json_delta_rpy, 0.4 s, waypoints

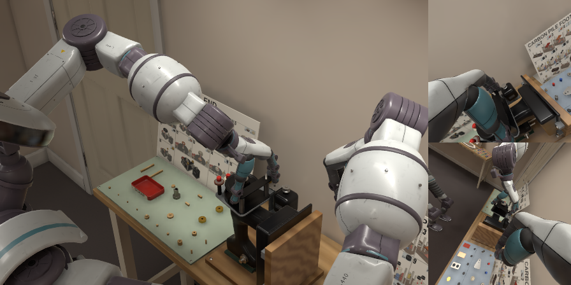R 675 -411 1179, -2 -17 -99, 11 98 -17, 0, tips 21 49 152, 25 66 155, 9 55 85. L 671 -134 1072, 0 0 -100, -100 2 0, 113, tips 22 10 153, 34 -122 155, 9 -126 155. Base. Camera -111 -908 1948, 53 63 -56, 75 -67 -4

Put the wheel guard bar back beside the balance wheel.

{"right": {"position": {"x": 0.1, "y": 0.0, "z": -0.1}, "thumb": {"thumb_x": 0.0, "thumb_y": 2.5, "thumb_z": -0.8}, "index": {"index_x": 0.2, "index_y": -2.1, "index_z": -0.8}, "middle": {"middle_x": 0.0, "middle_y": -0.3, "middle_z": 0.5}}, "left": {"position": {"x": 0.1, "y": 0.0, "z": -0.4}, "rotation": {"roll": 0.0, "pitch": -0.1, "yaw": 0.0}, "grip": 0.99, "thumb": {"thumb_x": -0.1, "thumb_y": 2.8, "thumb_z": -0.5}, "index": {"index_x": 0.1, "index_y": -2.3, "index_z": -0.2}, "middle": {"middle_x": -0.3, "middle_y": -2.2, "middle_z": -0.1}}, "base": {"forward": 0.0, "left": 0.2, "turn_left": 0.0}}
